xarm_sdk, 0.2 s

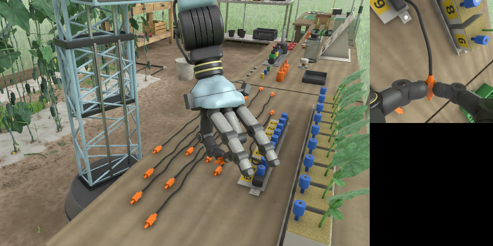R 864 -206 144, 41 -10 -91, 88 -20 42, 5, tips 0 -17 158, 30 110 168, 0 12 161, -30 110 168. Base. Camera 1194 -621 495, -66 60 -45, 67 74 1
arm.set_servo_cartesian([864.4, -205.9, 143.8, 155.0, 0.3, 76.8])
arm.set_gripper_position(31)
arm.move_thumb(0.0, -17.2, 158.0)
arm.move_index(30.3, 109.5, 168.3)
arm.move_middle(0.0, 11.5, 160.7)
arm.move_ring(-30.3, 109.5, 168.3)
base.move(0.0, 0.0, 0.0)

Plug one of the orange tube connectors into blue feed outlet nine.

arm.set_servo_cartesian([864.0, -185.8, 144.4, 147.0, -5.4, 67.1])
arm.set_gripper_position(0)
arm.move_thumb(0.0, -6.2, 152.0)
arm.move_index(30.3, 107.5, 169.5)
arm.move_middle(0.0, -7.4, 147.7)
arm.move_ring(-30.3, 107.5, 169.5)
base.move(0.2, 0.0, 0.0)
